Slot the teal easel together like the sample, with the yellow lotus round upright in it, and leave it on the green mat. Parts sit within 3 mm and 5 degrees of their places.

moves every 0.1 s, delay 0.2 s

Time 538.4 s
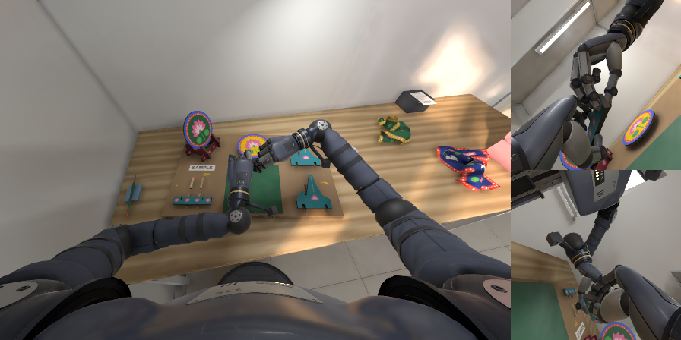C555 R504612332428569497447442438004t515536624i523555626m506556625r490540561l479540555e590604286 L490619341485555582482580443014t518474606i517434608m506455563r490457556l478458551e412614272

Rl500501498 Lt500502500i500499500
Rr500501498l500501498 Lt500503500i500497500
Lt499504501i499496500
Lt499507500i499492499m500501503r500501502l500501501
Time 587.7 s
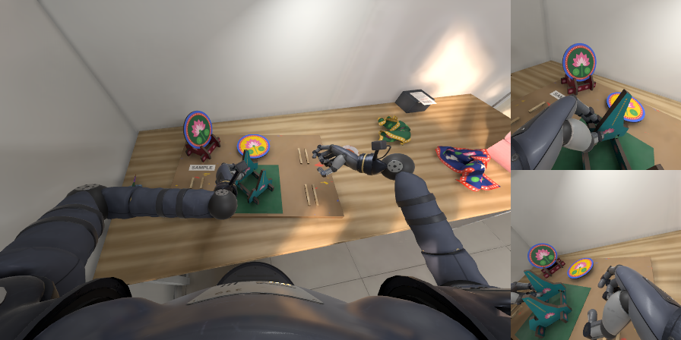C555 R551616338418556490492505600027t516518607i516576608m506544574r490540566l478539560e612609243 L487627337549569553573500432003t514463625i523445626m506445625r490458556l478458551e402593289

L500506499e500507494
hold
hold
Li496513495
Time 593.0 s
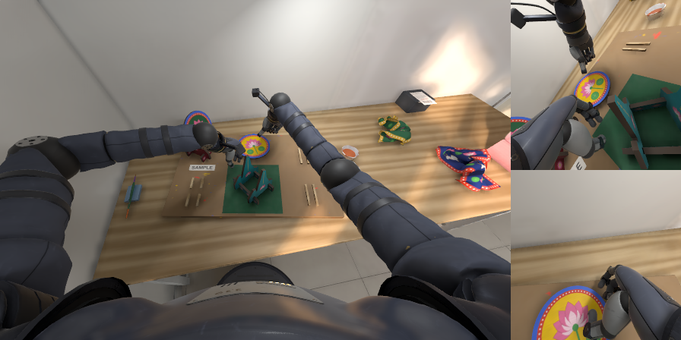C555 R507635396457589488545533583026t516518607i516575608m506544574r490540566l478539560e552587308 L479632351498599488456488411022t515471624i524434626m506435625r490460566l479461560e398564300

R501500500 L500500500
hold
hold
hold
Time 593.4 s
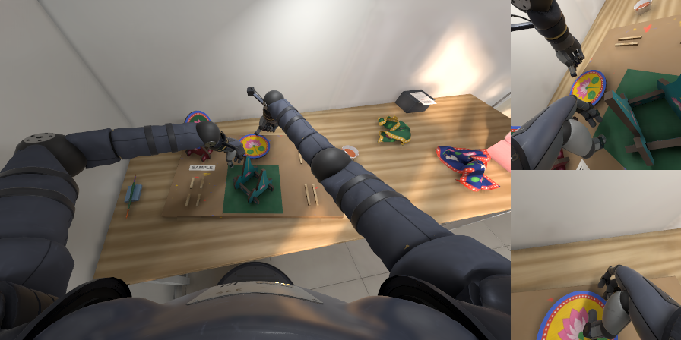C555 R505636398459590488547533582026t516518607i516575608m506544574r490540566l478539560e547582310 L479634352494599487451486414022t515471624i524434626m506435625r490460566l479461560e400564301

Lt500509501i500492500m501491500
Lt500517501i500484500m501483500
Lt500524500i500477500m500478500
Lt500527500i500474500m500474500
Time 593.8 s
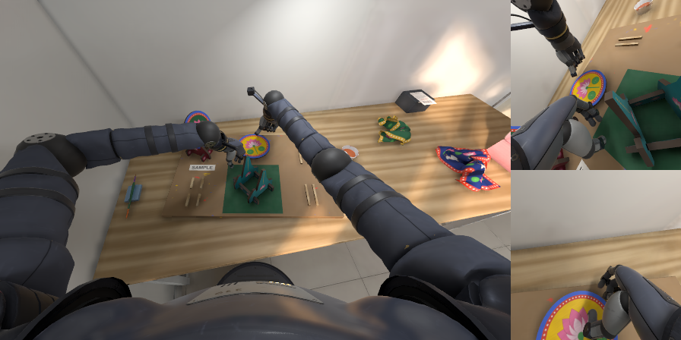C555 R505636398459590488547533582026t516518607i516575608m506544574r490540566l478539560e547583310 L479634352494599487451486414031t515476625i524430626m506430625r490460566l479461560e400564301

Lt500525498i500475498m500474500
Lt500517498
hold
hold
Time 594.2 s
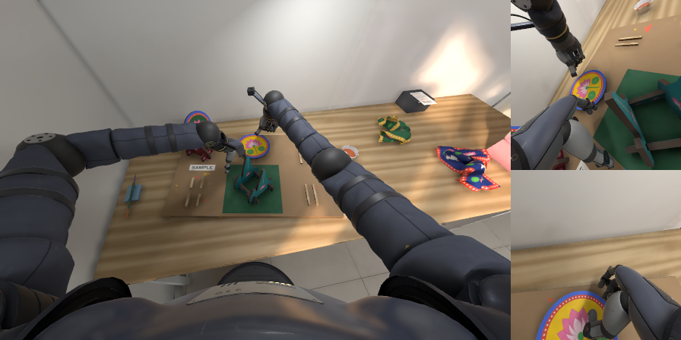C555 R505636398459590488547533582026t516518607i516575608m506544574r490540566l478539560e547583310 L479634352494599487451486414094t515507624i524398625m507398626r490460566l479461560e400564301

hold
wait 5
R500505500e501497501 L501504500501500501500
R500514499e502498501 L501513501
R500518499e499499500 L501518502
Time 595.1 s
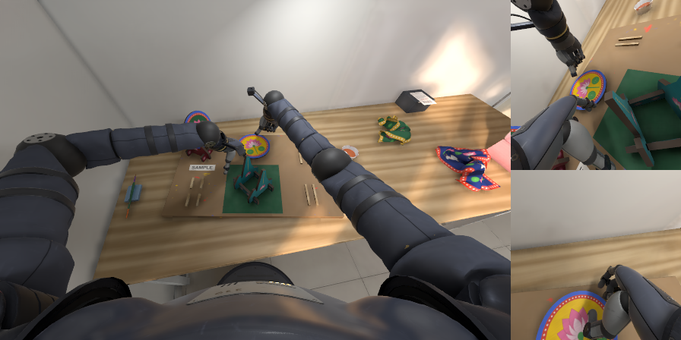C555 R505636398459590488547533582026t516518607i516575608m506544574r490540566l478539560e547583310 L479634352494599487451486414096t515512623i524394624m507393626r490460566l479461560e400564301

R499517499e497500500 L501516502
R497511497e500502499 L502510503
R497504493e506507499 L502505503
R496501491e509509497 L502501502
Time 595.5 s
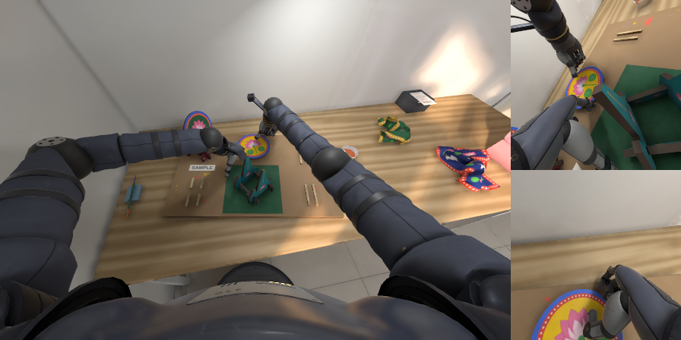C555 R505643398459590488547533582026t516518607i516575608m506544574r490540566l478539560e546582310 L479640353493599488451486414096t515512623i524394624m507393626r490460566l479461560e401567302

R496500492
R496499494500500500500 L501500501m500498499
R496497495502499499500
R496493496503499498500i501495499 Lm500494498
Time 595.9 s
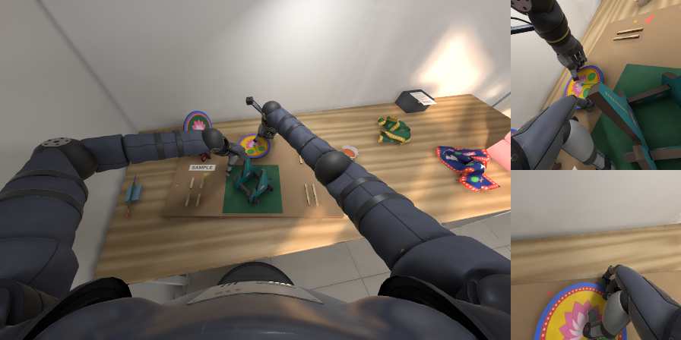C555 R503644395459590488547532582028t516518607i516578608m506544574r490540566l478539560e549585309 L480641354493599489451487414096t515512623i524394624m506397626r490460566l479461560e402568302

R497489497504500498500i501494499 Lm500492498
R496485496504500498500i501493499 Lm500491498
R495482494504500498500i501492499 Lm500490498
R494479491504500498500 Lm500490498
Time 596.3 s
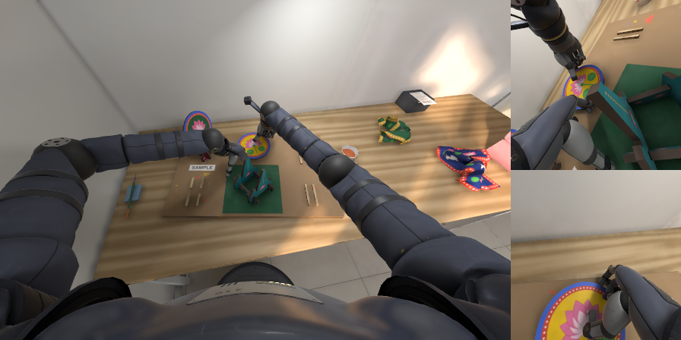C555 R503641394461592492548527583028t516518607i516579608m506544574r490540566l478539560e553587308 L480641354493599488451486414096t515512623i524394624m506399626r490460566l479461560e402568302

R492478488505500498500i501492499 Lm500490498
R491479487506500498500 Lm500489498
R491482486506500497500 Li499498499
R491487487504500498500 Li500497499m500490499
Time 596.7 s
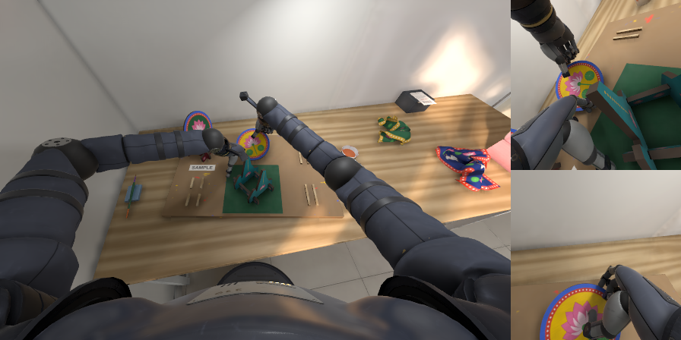C555 R501631392464593499549519585027t516518607i516576607m506544574r490540566l478539560e557589307 L480642354493599488451486414096t515512623i524396625m506397625r490460566l479461560e402568302

R493492489503499499500 Li500496498
R495497493i500496500
R497502496 Li500498499m501491498
R497504498499500500500 Li500502501
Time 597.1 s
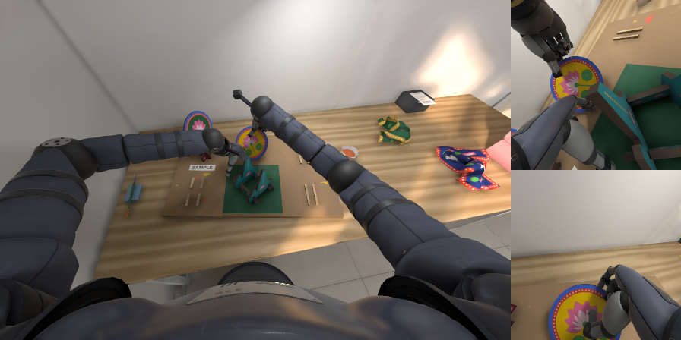C555 R499624388467594507550510586026t516518607i517574607m506544574r490540566l478539560e560590307 L480641354493599488451486414096t515512623i523396624m506394625r490460566l479461560e403568303

Li500504502m501490498
Ri500497501 Li499505502
Li500500501
Li500496499
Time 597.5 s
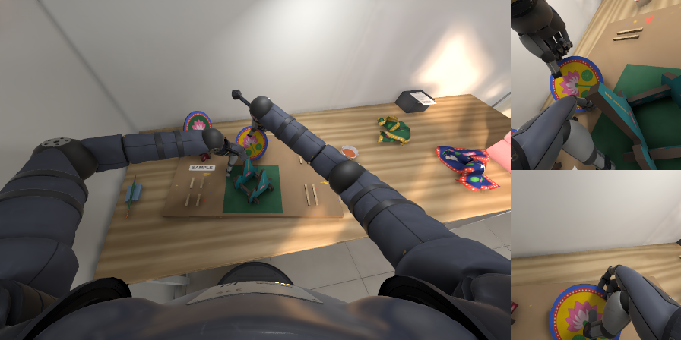C555 R499624387468594508550510586026t516518607i516575607m506544574r490540566l478539560e560591306 L480641354493599489451487414096t515512623i523396625m506394626r490460566l479461560e402568302

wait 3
Li501498499m500489497
Li501497499
hold
Li500498499
Li500498499
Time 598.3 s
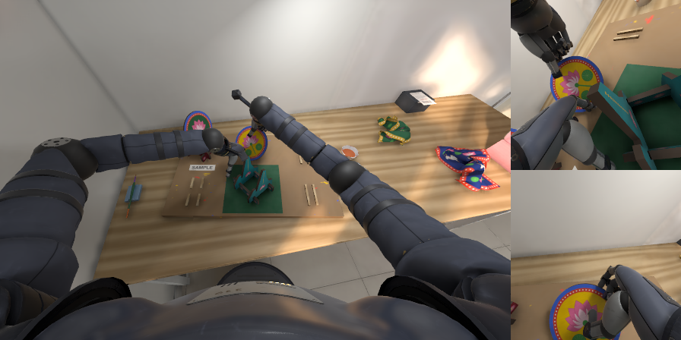C555 R498624387468594508550510586026t516518607i516576608m506544574r490540566l478539560e560591306 L480641354493599489451487414096t515512623i524396625m506394625r490460566l479461560e402568302

Li500498499
hold
Li500498499
hold
Li500497499
Li500499500
hold
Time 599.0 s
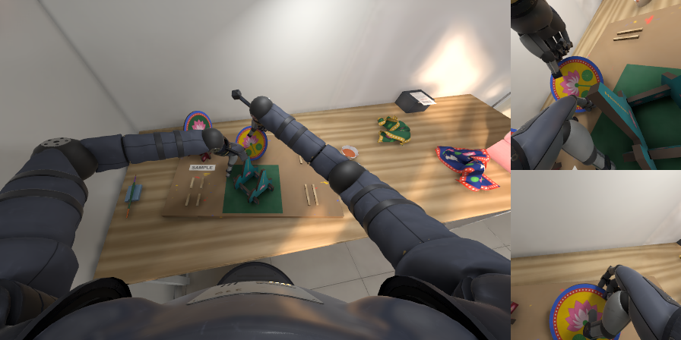C555 R498623387468594508550510586026t516518607i516576608m506544574r490540566l478539560e560591307 L480641354493599489451487414096t515512623i524395624m506393625r490460566l479461560e402568302

Li500498499
R497502496500500500500
R496498491503500498500e504501499 Li500499499m501490498
R493494487506500497500 Li500502501
R490492483508499496500 Li499504502
R488492480509499495500 Li499505502
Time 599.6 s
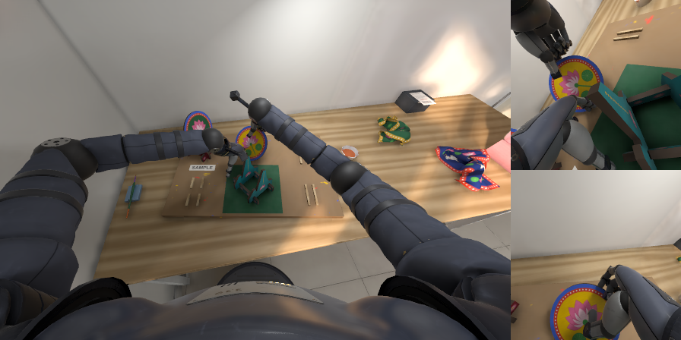C555 R498622385470595512550505586026t516518607i516576608m506544574r490540566l478539560e561591306 L480641354493599489451487414096t515512623i524395624m506393625r490460566l479461560e402568302

R487493479510500495500 Li500501500
R488496481509500496500 L501501501i500497499
R490499486505500497500i500495500 L500501499i501495498
R493502491503500498500 L496500498
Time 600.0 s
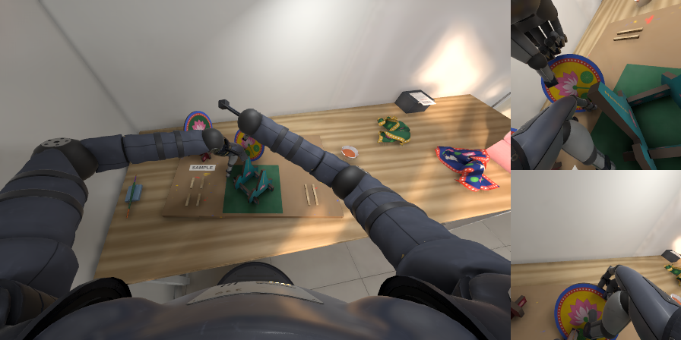C555 R494617378476593527550488586027t516518607i516576608m506544574r490540566l478539560e562593305 L480641354493599489451487414096t515512623i523399625m507394626r490460566l479461560e402568303

R495503494502499499500 L489497496i500498500
R496504495501499499500 L481491497499503498500m500493498
R496503494501500499500 L475480503497507493500m499502500
R495500494502500499500i500501500 L471470509496510488500m499508501
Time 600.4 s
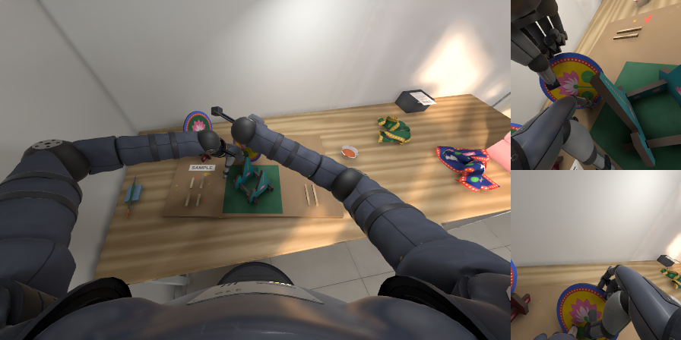C555 R491616374478592532549482585025t516518607i517573607m506544574r490540566l478539560e561594304 L476640352493599489450487414096t515512623i524394624m507385624r490460566l479461560e399568300

R496499494503500498500i500503500 L468463514495512484500m499509502e474491480
R497499494503500498500i500504500 L469458517493512483500e481498483
R496499494503500499500 L474454520489509483500e495501495
R497499494502500499500 L484453523486504485500e508497508
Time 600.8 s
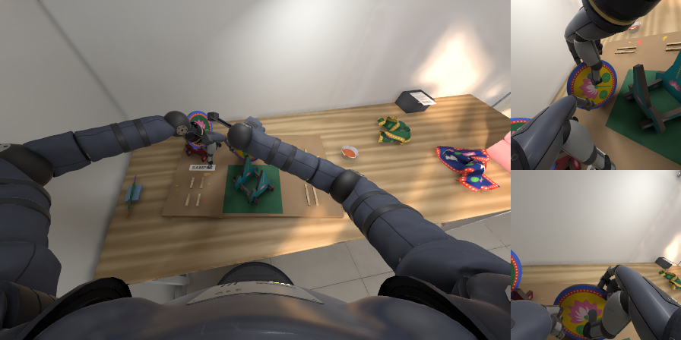C555 R490615371481592535548477585025t516518607i517574608m506544574r490540566l478539560e561595303 L464626356510598482436493424096t515512623i523394624m506392625r490460566l479461560e389563293

R499500496501500499500 L506463529483495489500e526493525
R500500499 L525477536482488494500
L534493538486487497500
L533503536491488499500
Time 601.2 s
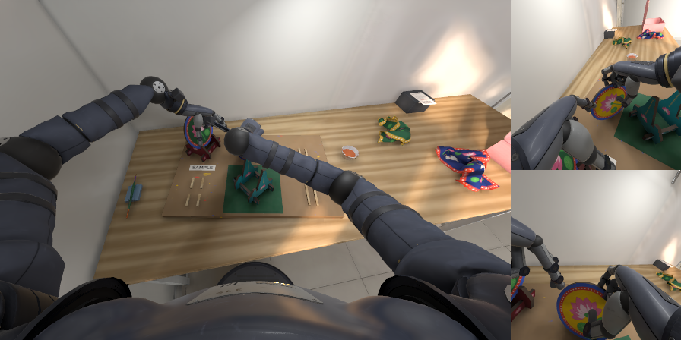C555 R489615369482591538548474584026t516518607i517576608m506544574r490540566l478539560e560596303 L462608367530588463435490425096t515512623i523394624m506393625r490460566l479461560e392561296

L526507529495490500500
L517506520498493500500
L508504510
L503502503500499500500
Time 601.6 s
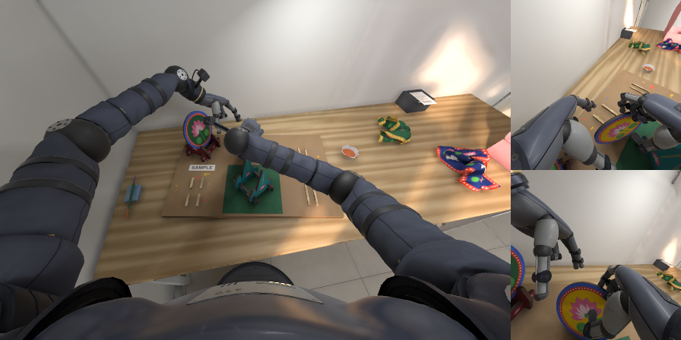C555 R489615369482591538548475584026t516518607i517576608m506544574r490540566l478539560e560596302 L475609381538582457447481417096t515512623i523394624m506393625r490460566l479461560e411561308

hold
hold
hold
hold
hold
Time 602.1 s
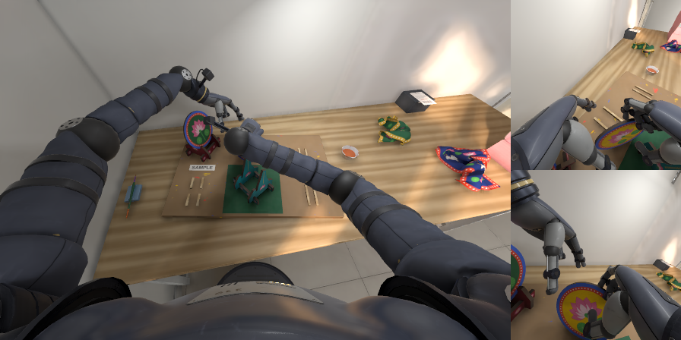C555 R489615369482591538548475584026t516518607i517576608m506544574r490540566l478539560e560596303 L476609383539582457448481417096t515512623i523394624m506393625r490460566l479461560e415562310

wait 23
Rm499500501 L501506498500501499500t500492502i500506501m500504500
L502512495499501499500t500483502i500515501m500512500
L505516493499501499500t500484501i500514501m500512500
Rm501500500 L507516492t500489500i500512500m500512500
Rm501500499 L507514492t500491500i500511500m500512500
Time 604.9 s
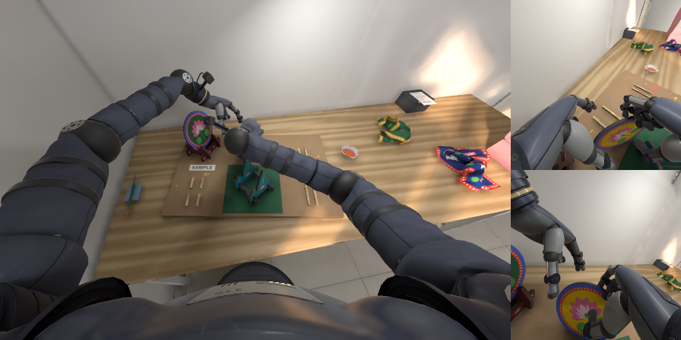C555 R489615369482591538548475584026t516518607i517576608m506544575r490540566l478539560e560596303 L477612381539581456447481417090t515505625i523402626m506398625r490460566l479461560e415563310

L505509494500500499500t500487500i500511500m500512500
L502505497t500488500i500511500m500512500
Lt500490500i500512500m500512500
L500500500t500491500i500512500m500512500
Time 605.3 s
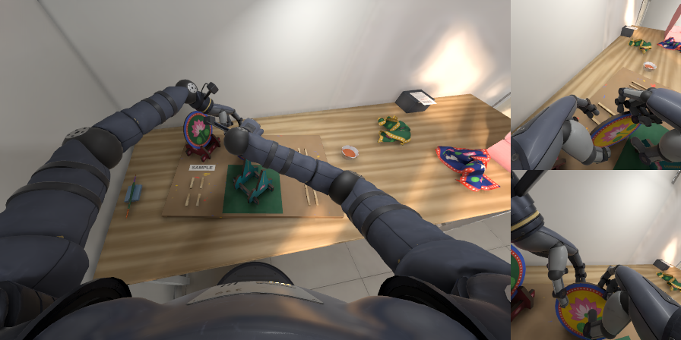C555 R489615369482591538548475584026t516518607i517576608m506544574r490540566l478539560e560596303 L480618378540580456447481418059t515489625i523418626m506414625r490460566l479461560e414567308

Lt500491500i500511500m500512500
Lt500491500i500506500m500505500
Lt500496500i500504500m500505500
Lt500499499m500502499
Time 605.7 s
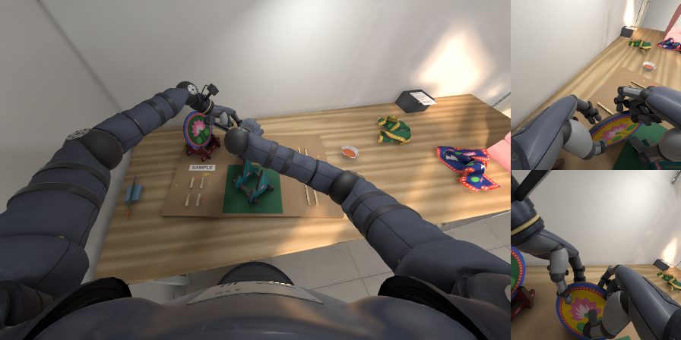C555 R489615369482591538548475584026t516518607i517576608m506544574r490540566l478539560e560596303 L480618378540580456447481418031t515477625i523432626m506429626r490460566l479461560e414567308

Lt501494498i500505499m500505499r500500499l500500499
Lt500495500i500506500m500505500r499500500l501500500
Lt500497501r499500500
Lt500498500i500504500m500504500r500500501
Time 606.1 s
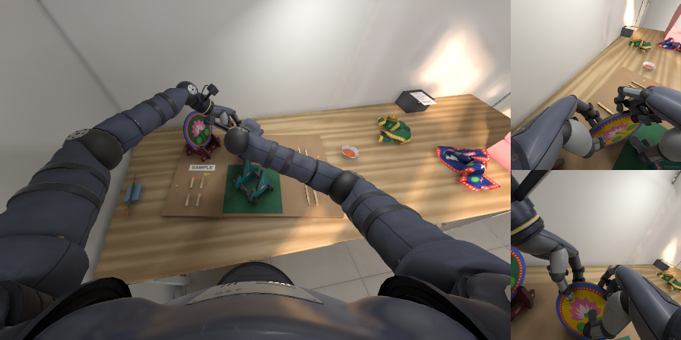C555 R489615369482591538548475584026t516518607i517576608m506544574r490540566l478539560e560596303 L480618378540580456447481418019t515470624i523438625m506435625r490460566l478461559e414567308

Lt500496500i500506500m500505500
Lt500495500i500506500m500505500
Li500506500m500505500
Lt500495500i500505499m500505500
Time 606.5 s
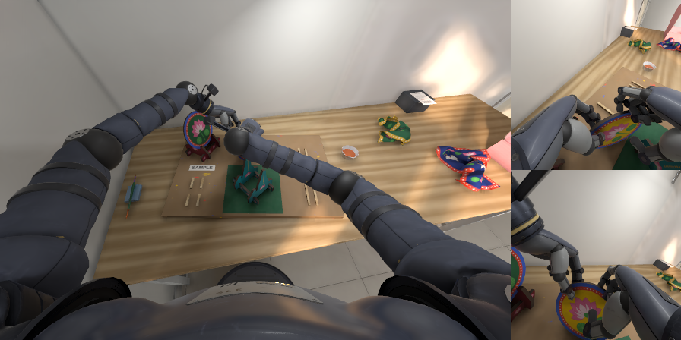C555 R489615369482591538548475584026t516518607i517576608m506544574r490540566l478539560e560596303 L480618378540580456447481418009t515466624i524444626m506441625r490460567l479461560e414567308

Lt500500499i500501499m500505500
Lt500500499m500505500
Lt501489497i498507498m500503498r500500499l500500499
Lt502478493i497511497m500505496r500500497l500500498
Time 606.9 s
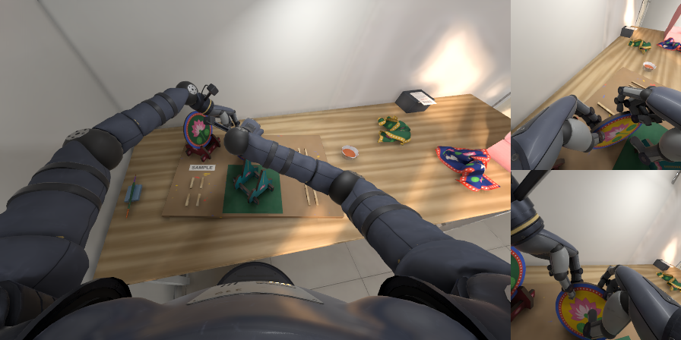C555 R489615369482591538548475584026t516518607i517576608m506544574r490540566l478539560e560596303 L480618378540580456447481418004t515465625i524446626m506447626r490460567l479461560e414567308

R501498500 Lt503471489i497514495m499508494l500500497
R505490497 Lt503474489i496515494m499510494r500500497
R511481494e511493504 L499498500i496516493m499512493r500500497l501499497e500495501
R522478488501499501500e524494501 L497488500500501501500r500500497
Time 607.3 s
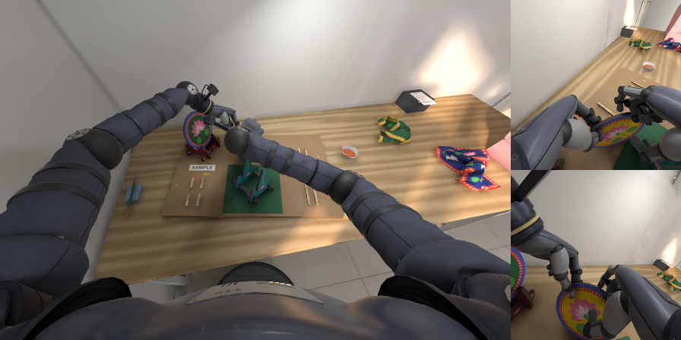C555 R489614369482591538548475584026t516518607i517576608m506544574r490540566l478539560e560596303 L480618378540580456447481418000t515462624i524447626m506446625r490460564l479461557e414567308

R533481484502496502500e539500494 L495475500501501502500m500512494r500500497l501499498
R544492483503490505500e560505481 L498461495503502504500t504474489i495514494r500500497l500500498
R550501483506484507500e578505467 L503450488504503506500
R550507484507481509500e582500456 L507445482505504508500r500499497l500500498
